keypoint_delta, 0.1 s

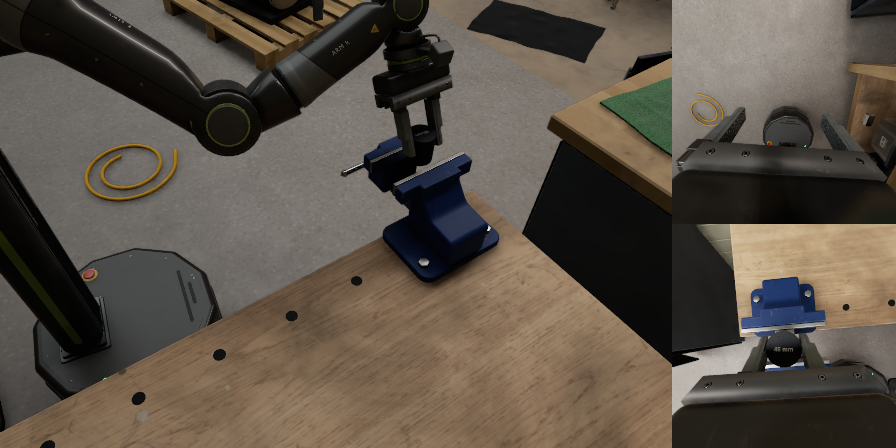R 136 532 635, 23 90 -36, -85 0 -53, 43. L -64 549 1140, 0 100 0, 40 0 -92, 110. Camera 690, 0 75 66, 100 0 0

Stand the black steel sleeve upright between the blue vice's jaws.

R500526500489500494511500508 L500500500500500500500500500
